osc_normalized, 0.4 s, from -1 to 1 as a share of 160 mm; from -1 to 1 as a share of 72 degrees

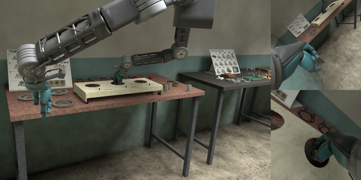R 450 -352 53, 0 -1 -100, 62 -78 0, 19, tips 15 30 124, 24 63 125, 6 64 126, -10 41 65. L 464 538 178, -1 0 -100, -42 91 0, 27, tips 15 -26 125, 24 -68 125, 6 -68 125, -10 -40 66. Base. Camera 30 1212 490, 17 -95 -27, -98 -20 6

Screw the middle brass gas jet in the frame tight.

[0.002, 0.010, -0.002, 0.001, 0.003, 0.590, 0.61, 0.000, 0.000, 0.000, 0.000, 0.000, 0.000, 0.000, 0.000, 0.000, 0.000, -0.002, 0.009, 0.000, 0.000, 0.000, 0.000, 0.000, 0.000, 0.44, 0.000, 0.000, 0.000, 0.000, 0.000, 0.000, 0.000, 0.000, 0.000, 0.000, 0.000, 0.000, 0.000, 0.000, 0.000]
